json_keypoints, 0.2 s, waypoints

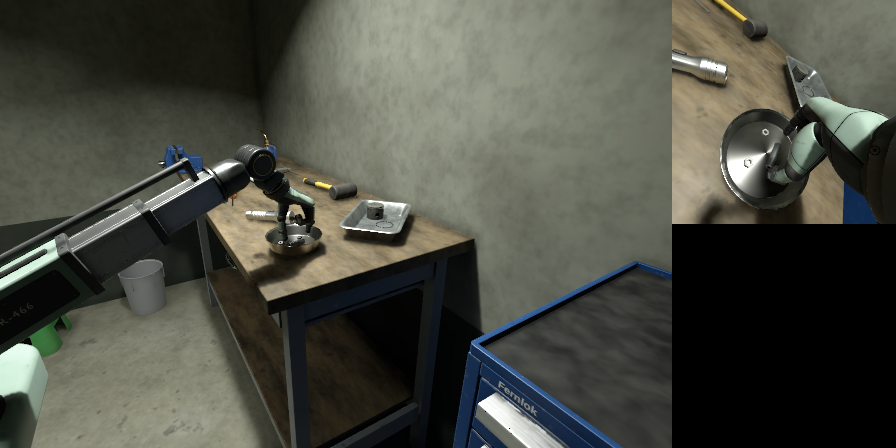R 730 140 685, 0 1 -100, 98 21 0, 39, tips 15 10 125, 15 83 125, 6 43 74, -10 40 66. Camera 401 -650 1041, 46 81 -37, 87 -50 -1
{"arm": {"points": [730.1, 138.9, 804.9, 701.6, 133.6, 684.8, 759.0, 145.8, 685.0], "thumb": [15.1, 9.7, 124.5], "index": [15.1, 83.3, 125.3], "middle": [5.8, 43.4, 73.9], "ring": [-9.7, 40.1, 66.4]}}

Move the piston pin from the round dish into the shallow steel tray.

{"arm": {"points": [728.9, 139.9, 796.4, 699.9, 134.3, 676.3, 758.2, 147.1, 676.5], "thumb": [15.2, 9.8, 124.5], "index": [15.1, 83.1, 125.3], "middle": [5.8, 43.4, 73.7], "ring": [-9.7, 40.1, 65.8]}}
